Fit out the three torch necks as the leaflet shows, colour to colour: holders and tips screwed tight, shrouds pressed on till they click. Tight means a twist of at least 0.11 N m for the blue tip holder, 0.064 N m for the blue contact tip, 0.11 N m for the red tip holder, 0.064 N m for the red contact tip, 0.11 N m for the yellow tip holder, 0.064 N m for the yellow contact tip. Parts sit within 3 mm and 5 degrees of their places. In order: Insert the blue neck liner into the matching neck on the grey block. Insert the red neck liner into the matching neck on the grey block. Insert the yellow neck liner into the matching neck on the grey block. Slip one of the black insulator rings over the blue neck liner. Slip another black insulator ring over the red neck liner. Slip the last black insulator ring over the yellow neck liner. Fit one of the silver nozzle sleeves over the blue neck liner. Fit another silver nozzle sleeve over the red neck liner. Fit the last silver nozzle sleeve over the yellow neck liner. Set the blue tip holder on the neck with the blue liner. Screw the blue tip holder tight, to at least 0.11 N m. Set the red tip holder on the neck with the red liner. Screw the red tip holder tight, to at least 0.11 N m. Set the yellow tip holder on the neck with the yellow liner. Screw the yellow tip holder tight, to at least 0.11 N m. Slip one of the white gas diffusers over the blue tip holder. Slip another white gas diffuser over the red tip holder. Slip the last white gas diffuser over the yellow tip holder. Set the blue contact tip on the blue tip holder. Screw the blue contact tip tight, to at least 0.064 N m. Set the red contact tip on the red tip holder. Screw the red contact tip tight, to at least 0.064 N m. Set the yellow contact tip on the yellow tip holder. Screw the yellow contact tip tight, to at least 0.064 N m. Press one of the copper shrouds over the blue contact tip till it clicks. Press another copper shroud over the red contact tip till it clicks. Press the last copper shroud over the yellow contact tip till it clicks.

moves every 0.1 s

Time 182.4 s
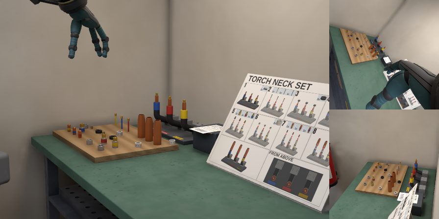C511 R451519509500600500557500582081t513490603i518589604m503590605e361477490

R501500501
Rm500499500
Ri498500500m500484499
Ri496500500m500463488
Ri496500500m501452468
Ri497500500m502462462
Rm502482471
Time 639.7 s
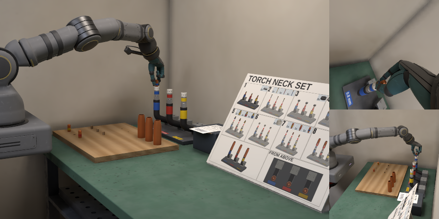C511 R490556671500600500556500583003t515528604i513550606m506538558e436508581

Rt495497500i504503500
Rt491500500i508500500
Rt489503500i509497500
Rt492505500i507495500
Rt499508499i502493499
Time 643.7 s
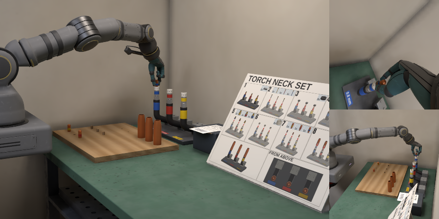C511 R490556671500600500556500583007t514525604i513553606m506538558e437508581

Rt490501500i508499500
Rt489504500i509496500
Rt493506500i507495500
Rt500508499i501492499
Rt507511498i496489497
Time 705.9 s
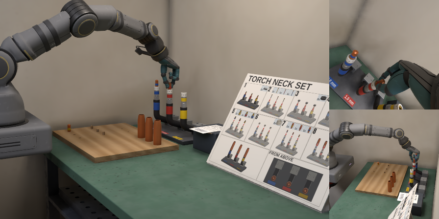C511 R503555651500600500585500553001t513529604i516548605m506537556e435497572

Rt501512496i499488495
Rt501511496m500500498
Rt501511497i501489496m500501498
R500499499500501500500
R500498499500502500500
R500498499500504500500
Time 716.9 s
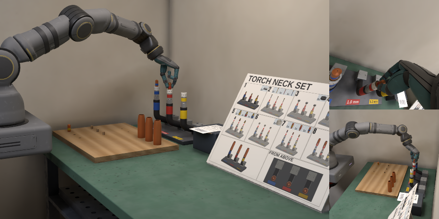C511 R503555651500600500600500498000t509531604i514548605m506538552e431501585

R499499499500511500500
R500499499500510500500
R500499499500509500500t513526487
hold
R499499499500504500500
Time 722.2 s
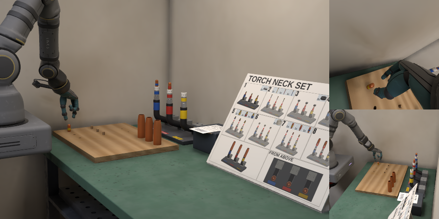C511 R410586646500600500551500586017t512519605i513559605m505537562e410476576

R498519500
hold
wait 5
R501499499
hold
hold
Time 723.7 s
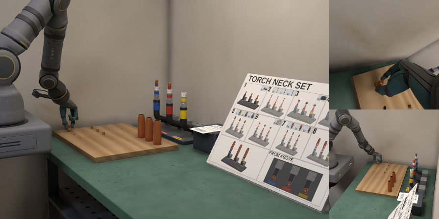C511 R410593646500600500551500586008t513525605i513554605m505537562e415482581

Rt500506500i500495500
Rt500506500i501494500
Rt500503499i500498499
Rt501506498i501494498
Rt501511496i501491496m500500497
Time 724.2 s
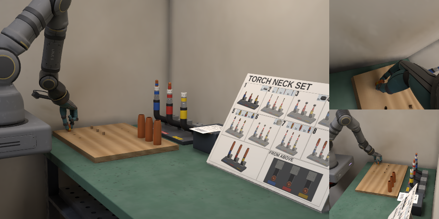C511 R410594647500600500551500586002t512529605i513550606m505537562e415482581

Rt501512495i502489496
hold
Rt501512496i502489496m500500497
R501498499
R501492499m500500497
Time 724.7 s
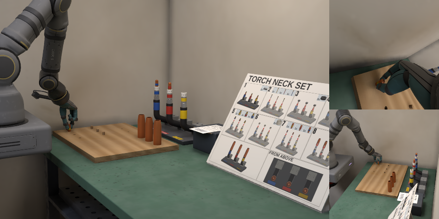C511 R410594647500600500551500586000t513531604i513550605m505537558e415482581

R501484499e492489489
R503472499500501500500
R507462499500503500500m500500498
R518454497500505500500
R529449495500506500500
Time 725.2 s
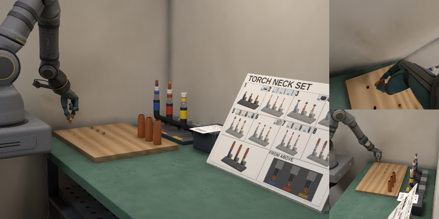C511 R412582646500600500553500585000t513531605i513550605m505537555e407474574

R542450494500507500500m500500498
R550453493500508500500
R555459492500509501500
R558462491500509500500
R560466491500510500500
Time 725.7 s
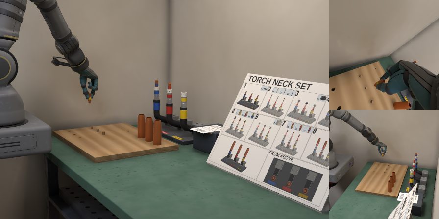C511 R430565643500600500562500579000t513531605i513550605m506537553e398468562

R561469490500510500500
R563472490500510500500
R564474490500510500500
R565476490500510500500
R565478490500510500500
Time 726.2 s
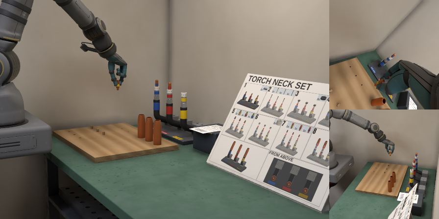C511 R459551639500600500574500568000t513531605i513550605m506537553e406470558

R566480489500510500500
R566482489500509499500
R567485489500509499500
R567488489500508499500
R568492489500508500500
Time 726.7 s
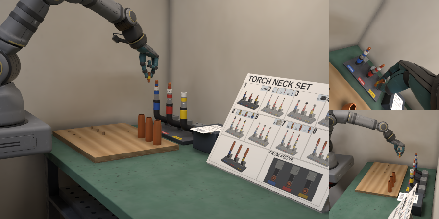C511 R487544635500600500582500557000t513531605i513550605m506537553e420477558

R568495490500507500500
R565503490
R558511491
R541520494
R524523497
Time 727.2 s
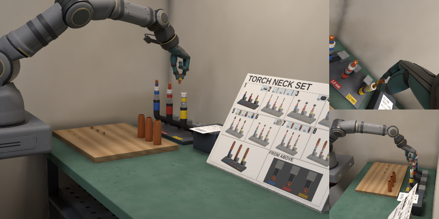C511 R511545631499600500586501552000t513531605i513550605m506537553e435492561

R510519499
R503512500
R500507500
Rt502512496m500501499
R500500500
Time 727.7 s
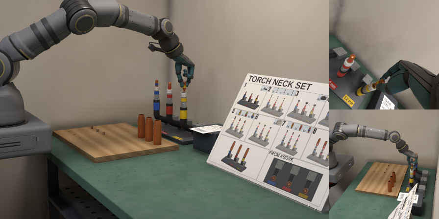C511 R515551630499600500585501552000t513531605i513550605m506537553e437495562

hold
hold
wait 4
R499500499501500499500
R499500498503500497500
R498500497503500497500
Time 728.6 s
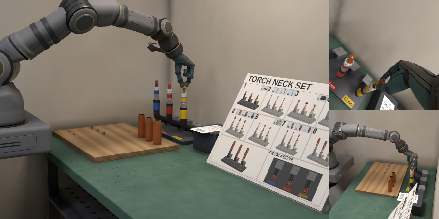C511 R515551631500600500586500552001t513531605i513550605m506538552e437494561

R499501498503500498500
R500502499
R500503500
R500503500
R500503499
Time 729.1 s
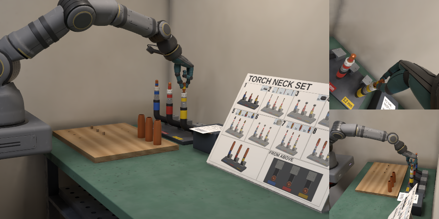C511 R515552630503600504585496552001t513531605i513550605m506538552e436493560

R500503499
R500503499
R500503500
R500502500
hold
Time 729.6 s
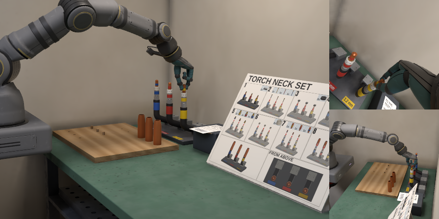C511 R515554630503600503585496552001t513531605i513550605m506538552e436494560

R500500500
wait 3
Rt501510497i501490497
Rt500500499i500500499m500500501
Rt500495500i501505500m500500502
Rt498496500i503504500m500500503
Rt494498500i507502500
Rt491502500i509498500m500500502
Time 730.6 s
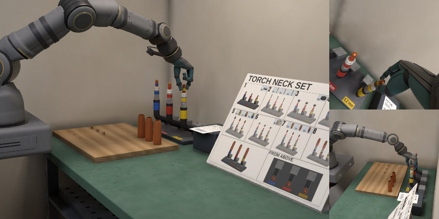C511 R515554630503600503585496552007t511527605i516554605m506538555e436494560

Rt491505500i508496500
Rt496507500i503494500m500500501
Rt503509499i498491498m500500501
Rt509512498i495488497
Rt511508499i495491497m500500501
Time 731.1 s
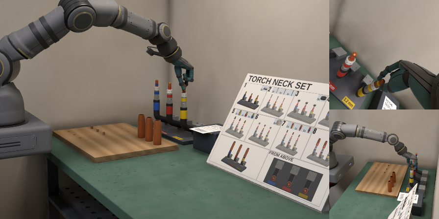C511 R515554630503600503585496552000t505534604i521546605m506538556e436494560

hold
hold
Rt509509498i497492497
Rt509510497
Rt509510496i497491496m500500501
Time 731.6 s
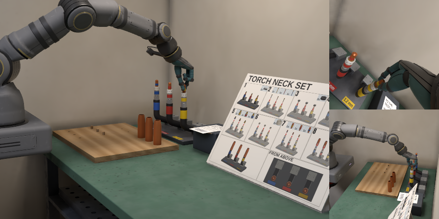C511 R515554630503600503585496552000t507532605i518548606m506538557e436494560

Rt510511496
Rt509512495i498489495
Ri499489496
Rt504500500i498500500
Rt502498500i499503500
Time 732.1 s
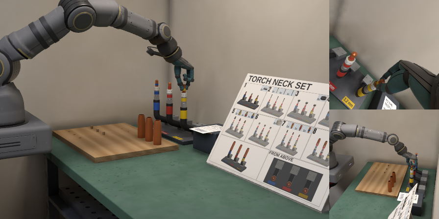C511 R515554630503600503585496552001t512530605i513550605m506538558e436494560

Rt502496500i499505500
R500500500t500496499i501504499
Rt496498500i505502500
Rt491501500i508499500
Rt490505500i510496500
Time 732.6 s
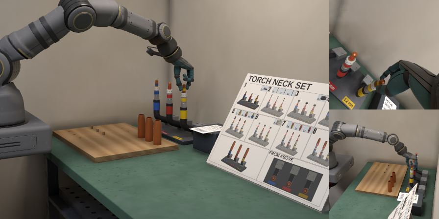C511 R515554630503600503585496552007t511526605i516554605m506538558e436494560

Rt493506500i506494500
Rt500508499i501492499
Rt507511498i496489497
Rt510512497i495488496
Rt510507499i496492498
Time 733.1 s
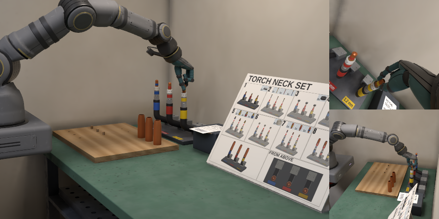C511 R515554630503600503585496552000t505534604i521546605m506538558e437494560

hold
Rt510507498i497492497
Rt510509497i497492496
Ri496491495
Rt509511496
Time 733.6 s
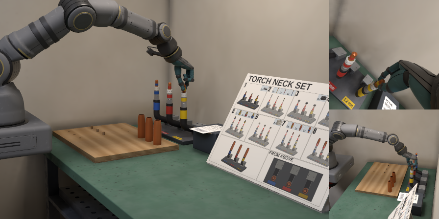C511 R515554630503600503585496552000t508532605i518548605m506538558e437494560

hold
Ri499489496
Rt507513495
Rt503499499i498501500
Rt502496500i499504500
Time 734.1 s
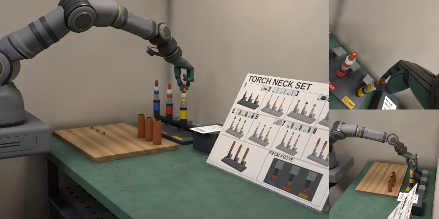C511 R515554630503600503585496552001t512530605i513550605m506538558e437494560

Rt501496500i500505500
Rt498497500i503503500
Rt493500500i507500500
Rt490503500i510497500
Rt491505500i509495500
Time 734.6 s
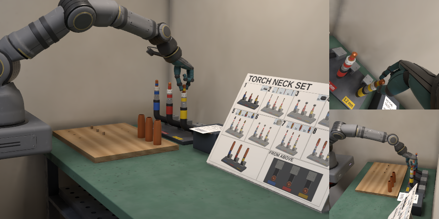C511 R515554630503600503585496552007t509527605i517554605m506538558e436494560

Rt497507499i503494499
Rt504510499i497490498
Rt509512498i494488496
Rt511508499i496491498
Ri497493498
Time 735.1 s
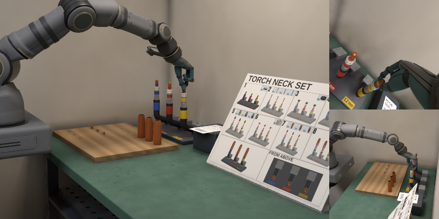C511 R515554630503600503585496552000t505534605i521546605m506538558e436494560

Rt510507498i497493497
Rt509508497i496492496
Rt509509497i496491496
Rt509511496
hold
